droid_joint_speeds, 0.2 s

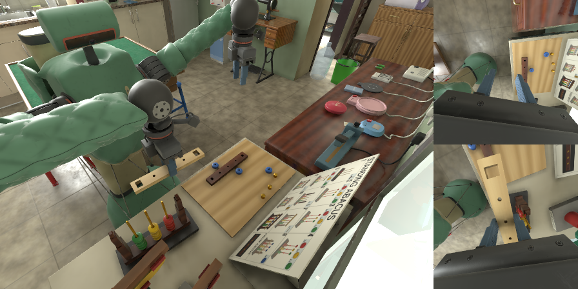R joints 124 47 -100 126 -63 89 4, 560 -137 235, 1 0 -100, 96 -30 1, 34. L joints 141 61 -110 126 124 -97 122, 526 281 312, 0 0 -100, 86 -51 0, 44. Torso joints 451. Camera 876 -355 675, -41 58 -70, 81 58 0

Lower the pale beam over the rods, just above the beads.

[0.10, 0.50, -0.02, 0.08, 0.00, 0.25, -0.27, 0.79, 0.00, 0.00, 0.00, 0.00, 0.00, 0.00, -0.01, 0.60, -0.001]
